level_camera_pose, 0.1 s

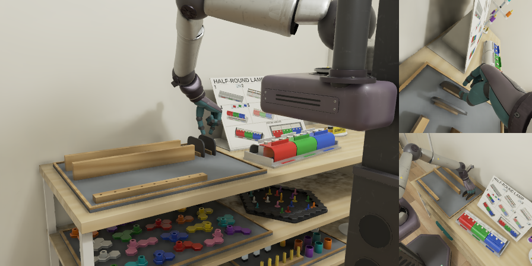R 30 282 1290, -3 100 -2, 84 3 54, 6, tips 15 32 124, 15 63 125, 7 44 74, -10 41 66, -21 39 59. Base. Camera 369, 0 22 98, 100 -1 0
R508571573497600498584503554006t500500500i500500500m500500500r500500500l500500500 B500500500

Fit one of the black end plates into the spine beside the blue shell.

R507572572497600498584503554007r500500499
